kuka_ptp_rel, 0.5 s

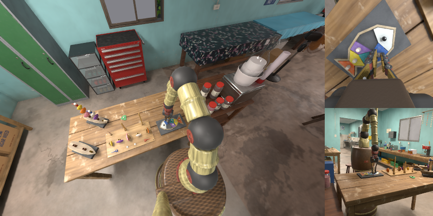R joints -1 29 40 94 0 16 -150, 526 13 49, 0 0 -100, 48 88 0, 11. Torso joints 346. Base. Camera 48 176 1025, 54 -13 -83, -23 -97 0

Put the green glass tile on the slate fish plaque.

PTP_REL {A1 0.07, A2 0.21, A3 0.04, A4 -0.17, A5 0.01, A6 -0.08, A7 -0.08}
GRIP(26.3)
